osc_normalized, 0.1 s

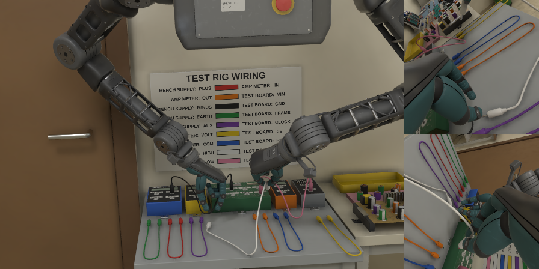R 90 -47 148, 67 -11 -74, 16 99 0, 0, tips 15 37 124, 16 53 125, 6 44 64, -10 43 57. L 183 92 57, 0 1 -100, -1 100 1, 7, tips 15 -31 125, 15 -62 126, 6 -44 74, -10 -40 66. Base. Camera -1296 153 610, 97 -3 -23, -4 -100 -4

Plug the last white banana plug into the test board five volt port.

[0.000, 0.000, 0.000, 0.000, 0.000, 0.000, 1.00, 0.000, 0.000, 0.000, 0.000, 0.000, 0.000, 0.000, 0.000, 0.000, 0.000, 0.000, 0.000, 0.000, 0.000, 0.000, 0.000, 0.000, 0.000, 0.87, 0.000, 0.000, 0.000, 0.000, 0.000, 0.000, 0.000, 0.000, 0.000, 0.000, 0.000, 0.000, 0.000, 0.000, 0.000]
